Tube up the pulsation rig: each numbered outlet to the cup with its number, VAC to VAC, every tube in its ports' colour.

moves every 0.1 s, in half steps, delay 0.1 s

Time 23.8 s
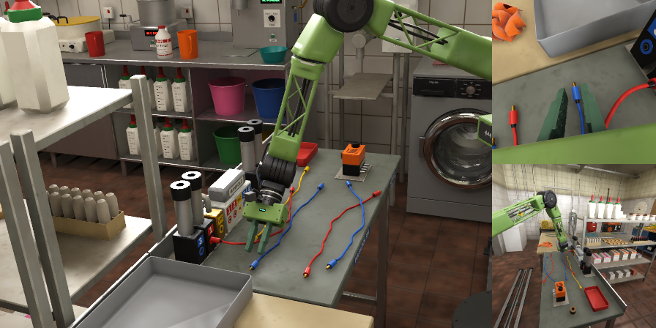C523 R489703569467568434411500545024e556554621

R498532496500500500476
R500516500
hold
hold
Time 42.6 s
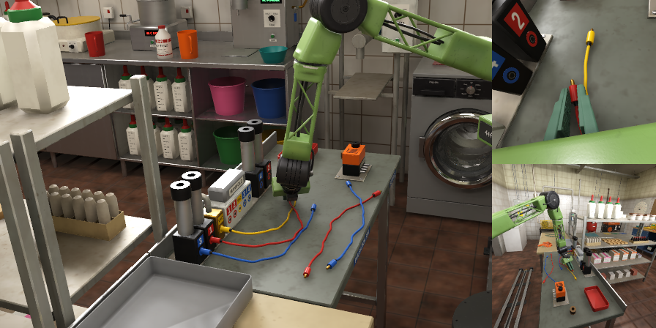C523 R518710668495570571600498508013e554555629

R500502500
hold
R500500500500500500500
hold
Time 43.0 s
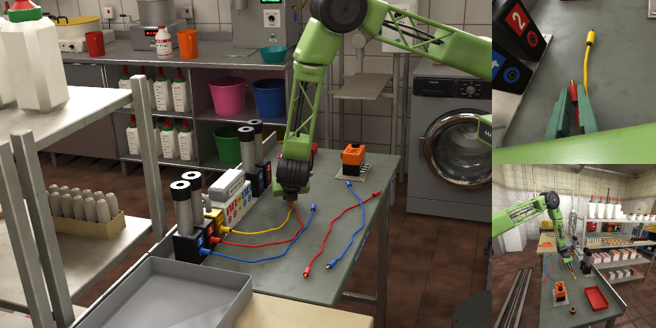C523 R518710668495570571600498508013e554555629

hold
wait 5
R500500500500500500512
R498504500498500502500
R498508502
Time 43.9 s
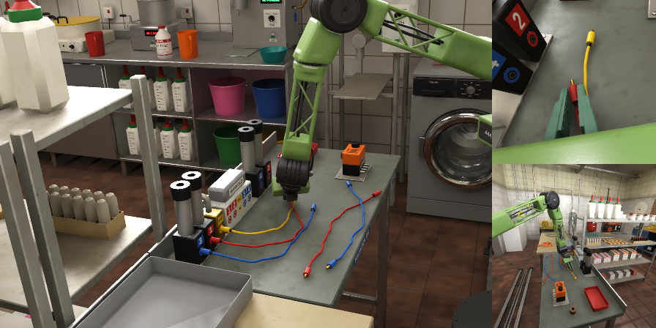C523 R518710668495570571600498508013e554555629

R500508502498500502500
hold
hold
R502506504
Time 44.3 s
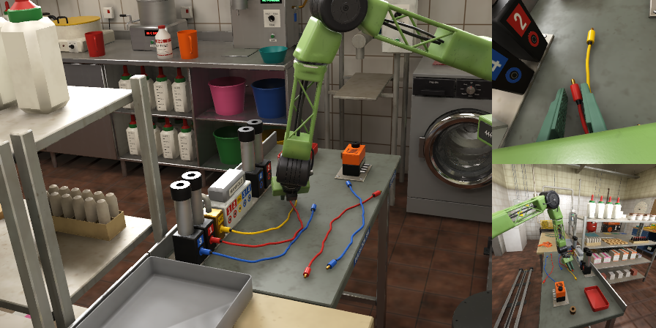C523 R518709668494570571600500508025e554554629

R504488502
R508468499
R516450495
R523448490
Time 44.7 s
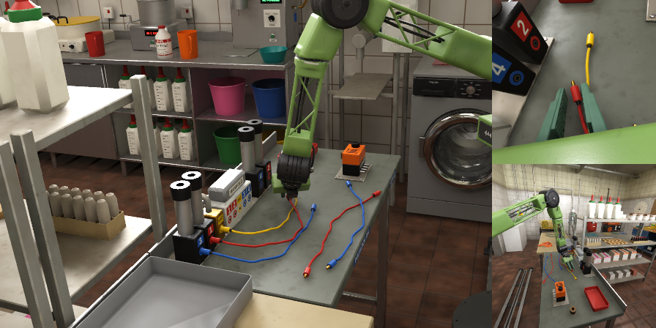C523 R518706668494571571600500508025e556551630

R523456490
R519468492
R512482495
hold
